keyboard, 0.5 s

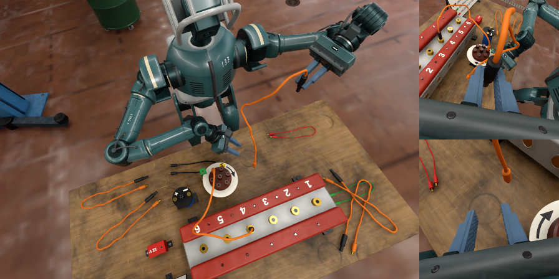R 63 778 322, 69 70 -17, -18 -6 -98, 35. L 241 464 397, -70 54 -47, -56 0 83, 15. Base. Camera 1711, -6 90 43, 100 7 0

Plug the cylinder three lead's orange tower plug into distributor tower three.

L> x15
